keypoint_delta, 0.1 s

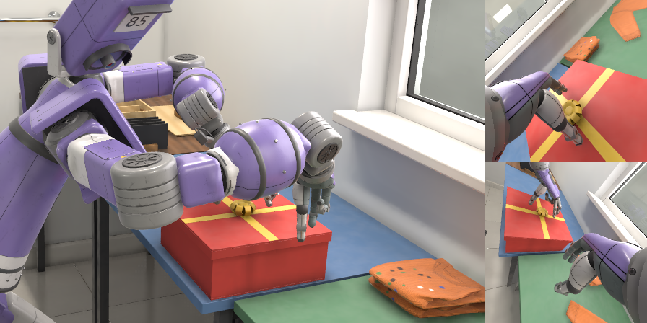R 143 541 1277, -1 100 0, 24 0 97, 56, tips 15 12 125, 24 82 126, 7 82 125, -10 40 66. L 36 604 1558, 0 100 1, -99 0 -11, 96, tips 15 10 124, 24 -102 125, 7 -104 126, -10 -40 66. Base. Camera 753, 2 32 95, 100 -6 0

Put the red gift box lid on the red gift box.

R500500500493500470507500530t500482500i500517500m500518500r500500500 L500477503499499498499499500t500503500i500496498m500497500r500500500 B500500500
